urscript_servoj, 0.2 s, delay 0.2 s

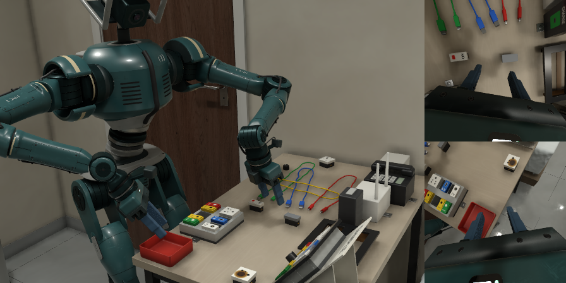R joints 89 72 -119 125 -116 32 13, 403 -205 127, 37 44 -82, 76 -65 -1, 50. L joints 72 30 -93 96 -118 95 147, 455 163 88, 7 31 -95, 98 -20 0, 59. Torso joints 419. Base. Camera 1262 -824 691, -69 65 -32, 70 71 -6
servoj([1.5559, 1.2498, -2.0711, 2.1871, -2.0268, 0.5553, 0.2333]) # right
rq_move(139) # right
servoj([1.2510, 0.5186, -1.6264, 1.6745, -2.0519, 1.6579, 2.5650]) # left
rq_move(119) # left
set_torso([0.419])
set_base([0.000, 0.000, 0.0000])

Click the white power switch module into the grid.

servoj([1.1512, 0.7100, -1.5709, 1.9495, -2.0268, 1.6757, 2.9174]) # left
